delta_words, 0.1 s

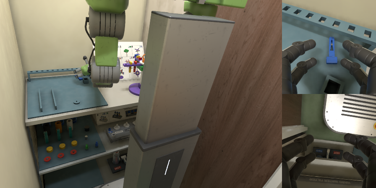R 176 859 937, 10 98 -18, -80 -3 -60, 50, tips 18 -33 147, 18 33 147, -18 33 147, -18 -33 147. L -361 563 1192, -64 56 52, 63 0 77, 44, tips 19 30 147, 18 -30 146, -18 -30 147, -18 30 147. Base. Camera 1469, 6 49 87, 99 -13 0

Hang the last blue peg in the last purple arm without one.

R right 0 open 1i500500500m500500500r500499500 L left 1 down 5 away 2 tipaway 0 open 1t500500499i500500500m500500500r500500500 B500500500
